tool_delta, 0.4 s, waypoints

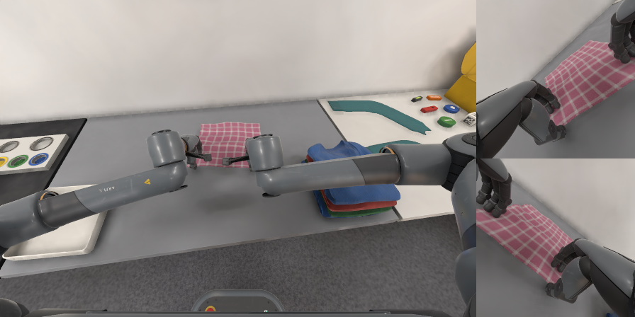R 45 497 403, 1 100 8, -1 -8 100, 33, tips 16 24 123, 26 73 125, 6 73 125, -15 73 121. L -144 497 414, 0 100 8, -1 8 -100, 34, tips 16 -22 123, 26 -73 124, 6 -73 125, -15 -73 121. Base. Head 0 50. Camera 1295, 0 76 64, 100 0 0

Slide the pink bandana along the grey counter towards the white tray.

R500501505500500500494t501506499i500495499m500497499r500496500 L499499505500500500473t503479495i499512497m500507498r500503500 B500500500 E500500
